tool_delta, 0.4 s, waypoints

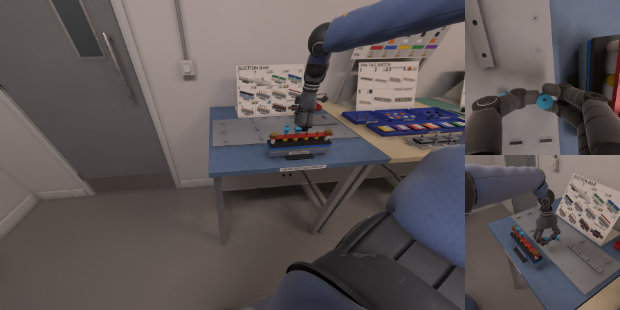R 319 377 671, 0 100 1, -6 1 -100, 1, tips 0 -14 159, 15 8 160, -15 9 160. Base. Camera 427, 0 63 78, 100 0 0

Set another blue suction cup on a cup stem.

R497564440499501489500t500500499i500499500m500499499 B500500500
